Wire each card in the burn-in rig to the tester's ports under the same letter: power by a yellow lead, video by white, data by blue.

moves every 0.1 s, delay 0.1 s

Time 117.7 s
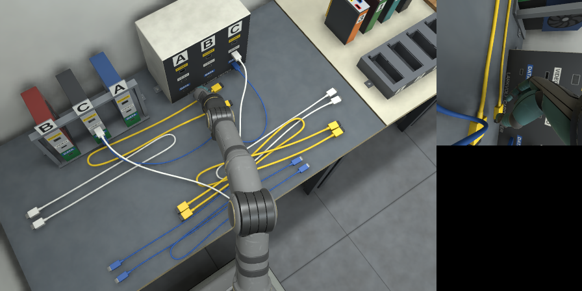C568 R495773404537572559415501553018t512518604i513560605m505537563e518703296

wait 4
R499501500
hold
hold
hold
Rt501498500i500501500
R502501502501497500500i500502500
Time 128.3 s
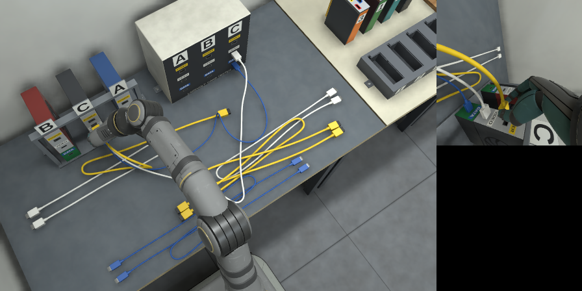C568 R423743357464579550418500442007t513526604i514553605m506538553e503698287

R499499502
R497500504501500501500
R496500506501501501500
R496501506
R496500506
R497499505
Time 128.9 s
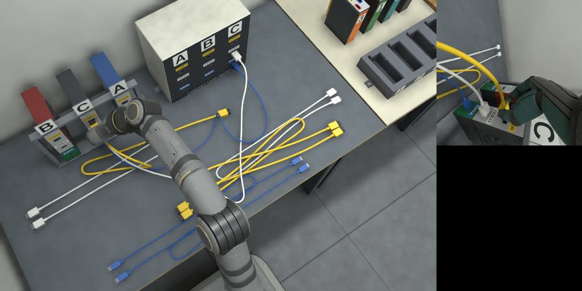C568 R422743359464578551418499443007t513526604i514553605m506538553e503699287

R497499505
R498500505
R498500505
R498501505
hold
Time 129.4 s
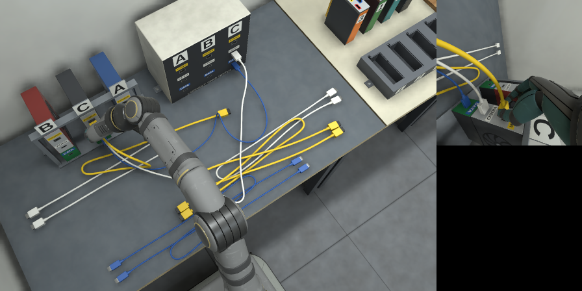C568 R421743360464578551418499443007t514526604i514553605m506538553e502700289

hold
hold
R500501504t504531485i505471485
R499502505t504533483i505469483
R499502507i506468483
R499502508t504533483
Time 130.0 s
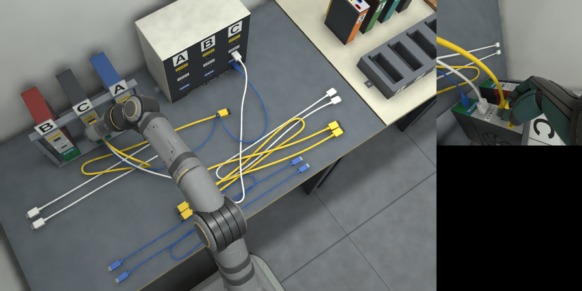C568 R420743361464578551418499443007t515526604i514553605m506538553e501701290

R499501509
R499500510i506468482
R499499510
R499500509
R498502508
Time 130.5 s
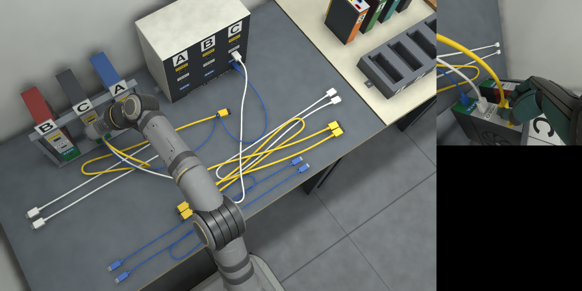C568 R420742361464578550418499442006t516527603i514553605m506538553e500702291

R498505508
R498507507
R498508508
R498506508
R499502508
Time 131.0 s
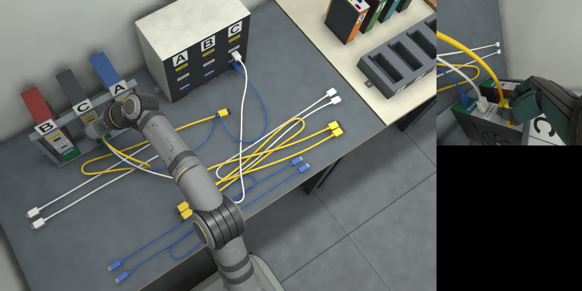C568 R420743362464578550418499442006t517527603i514553605m506538553e500702291

R499499508
R499498509
hold
R500501508
R499504507t500531484i506466481
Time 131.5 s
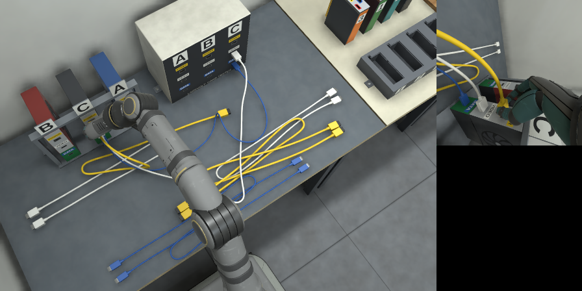C568 R420743362464579550418500442006t518527603i514553605m506538553e500703291

R499506507
hold
hold
R500502508
R500501508
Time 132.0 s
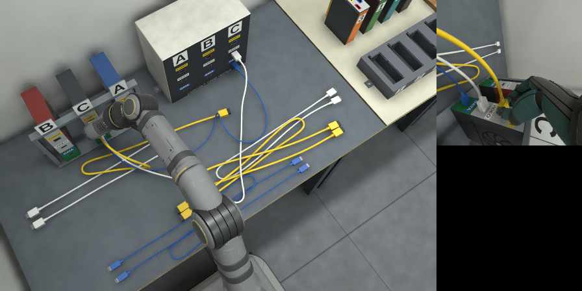C568 R419743362464578551418500442006t517527603i514553605m506538553e500703291

R501500507
R501501505
R501501502
R501501499
hold
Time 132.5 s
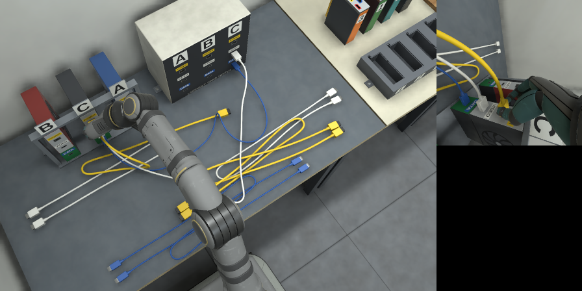C568 R420743362464578551418500442006t516527603i513553605m506538553e500702291

R500500499
R500500500
hold
hold
Rt501517494i503482493
Rt500501500i500499500
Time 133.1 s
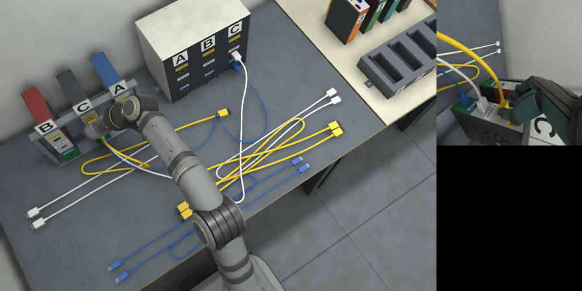C568 R420743362464578551418500443007t515527604i513553605m506538553e501702290

Rt500499500i500501500
Rt500499500i500502500
Rt500499500i500502500
Rt500498500i500502500
Rt499495500i500504500m500499504
Rt498494500i500502500m500500505
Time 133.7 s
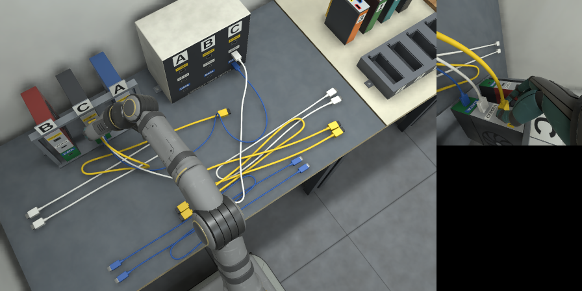C568 R420743362464578551418500443012t515523604i513557605m506538553e501702290

Rt498497500
Rm499500505
Rm499499504
Rm500500502
Rm500500502
R500499500m500500502
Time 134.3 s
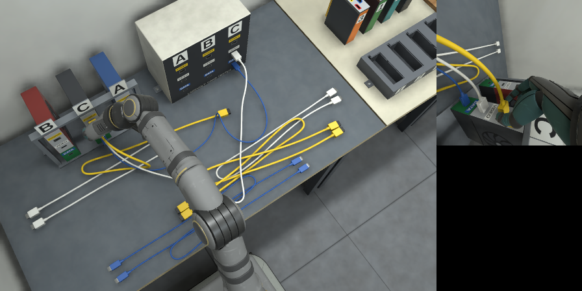C568 R420743362464578551418499443016t513519604i513559605m505537561e501702290

R501499499
R503500496501501500500
R505501493
R506501490502502501500
R506501491t500504501i500495500
R504501493
Rt500504500i500494500
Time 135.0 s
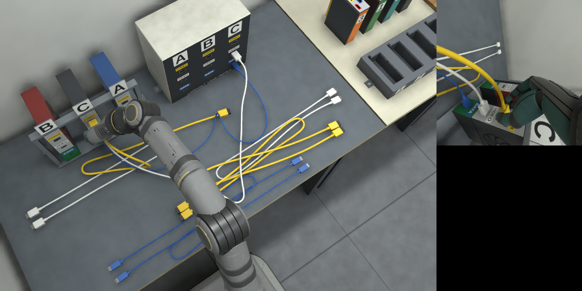C568 R421743359464577553417500444015t513520604i513558605m505537562e503698287

Rt500505500i501494500
Rt500505500i501494500
Ri501494500
Rt499505500i500494500
Rt499505500i500494500
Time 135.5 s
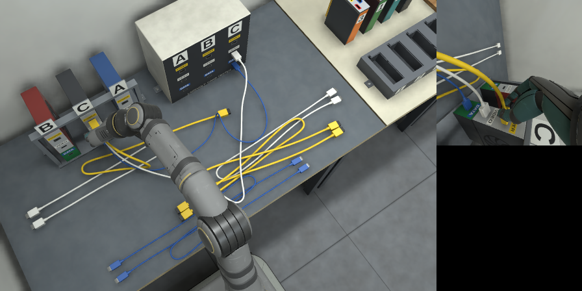C568 R422744358464577553417500445004t513527605i514549606m505537562e503697286

Rt500505500i501494500
Rt500506498i501494498
Rt501514495i502486494m500500498
R500500501t502521492i504479491m500500497
R500500503t502521491i504478490
R500500505t502521492m500500497
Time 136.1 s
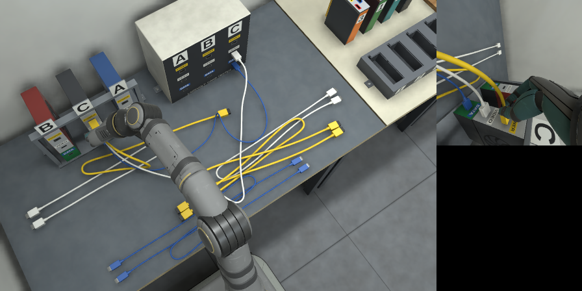C568 R422744358464577553417500445000t513530605i514545606m505537561e503697286

R499501508m500500497
R498501510500501500500
R498501510m500500497
R497501510
R498501508
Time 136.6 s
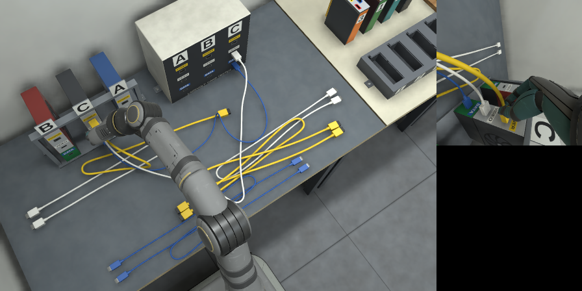C568 R422743359465577553417500445000t514530605i515545606m505537557e503699287

Rm500500498
R499501505
R500501502
R500500500m500501499
hold
